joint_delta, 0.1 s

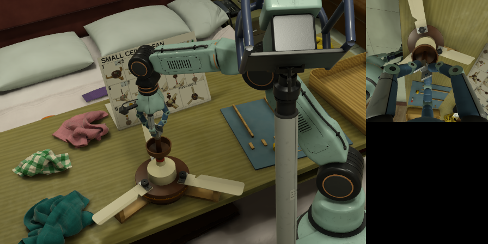R joints -45 27 72 -6 76 69, 403 384 280, -1 -1 -100, 92 -39 0, 21, tips 0 -22 146, 10 5 142, -18 13 146. Torso joints 266. Base. Camera -707 728 1290, 70 -28 -65, -42 -91 -6

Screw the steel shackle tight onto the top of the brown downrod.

R502498504498496720485t500508497i500500500m507489495 B500500500
